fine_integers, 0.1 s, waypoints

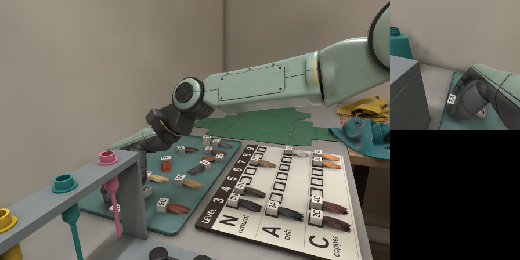R 510 502 839, -27 34 -90, 79 61 0, 23, tips 19 27 149, 20 85 150, 8 53 89, -14 48 80. Base. Camera -6 514 1149, 89 -32 -32, -35 -94 -3
50977,50209,83942,-12025,-24438,-2721,2262,1888,2703,14904,1997,8491,15018,830,5259,8910,-1350,4812,7963,0,0,0

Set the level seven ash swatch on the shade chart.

50937,50478,82840,-12035,-24453,-2736,1823,1938,3203,14904,1997,8091,15018,825,5253,8872,-1348,4819,7874,-3,0,0
